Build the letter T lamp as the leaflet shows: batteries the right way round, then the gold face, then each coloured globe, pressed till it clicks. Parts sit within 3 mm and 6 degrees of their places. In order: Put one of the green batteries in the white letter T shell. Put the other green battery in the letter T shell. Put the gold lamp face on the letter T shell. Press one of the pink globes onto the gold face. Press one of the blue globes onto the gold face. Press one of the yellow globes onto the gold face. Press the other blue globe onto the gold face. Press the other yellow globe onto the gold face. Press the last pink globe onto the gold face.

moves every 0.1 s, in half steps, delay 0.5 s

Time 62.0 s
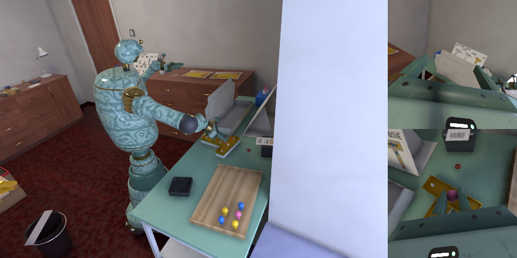C531 R529697546571570506509499400025e482626479 L466621697598508484485493401110e353654685

hold
hold
hold
R526504505
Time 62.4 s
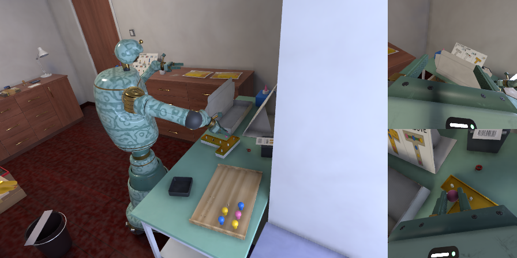C531 R533698557570570511516500401025e486626487 L466621697598508484485493401110e353654685

R551510510
R555516511
R543518510
R524516504
R506514502
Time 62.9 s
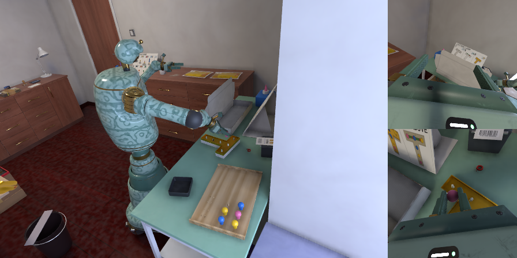C531 R535698557570570511516500401025e486626488 L465620697598508484485493401110e353654685

R498514499
R498514499
R500508500
R500502500
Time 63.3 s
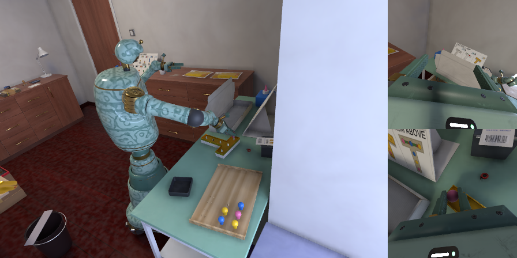C531 R544702559570570511516500401025e487627493 L466621697598508484485493401110e353654685

hold
hold
R500508500
R500518500
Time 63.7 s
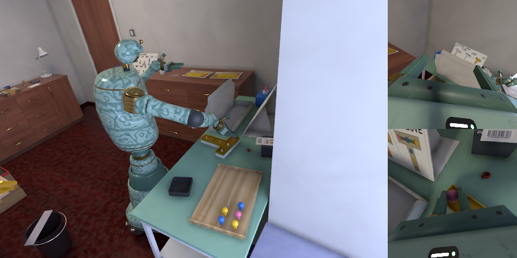C531 R544705559570570511516500401025e487629494 L466621697598508484485493401110e353654685

R498522499
R499524498
R499524498
R499522498
R499512498
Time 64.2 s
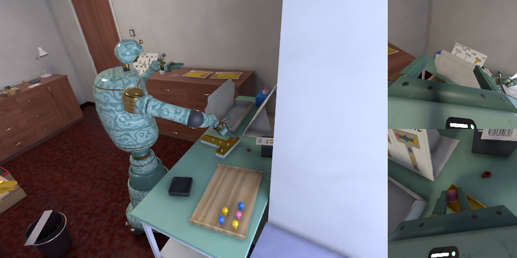C531 R545706559571570511516500401025e487630494 L466621697598508484485493401110e353654685

R499502498
R499496498
R499490498
R498490499500500500500
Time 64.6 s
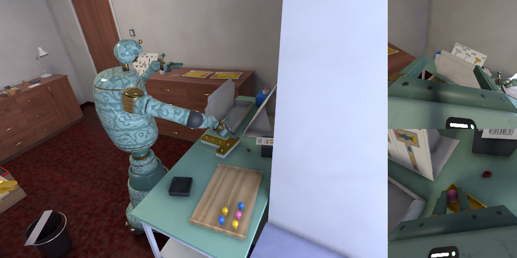C531 R545707559572569511516499401025e486631495 L465621697598507484484493401110e353654685

hold
hold
hold
hold
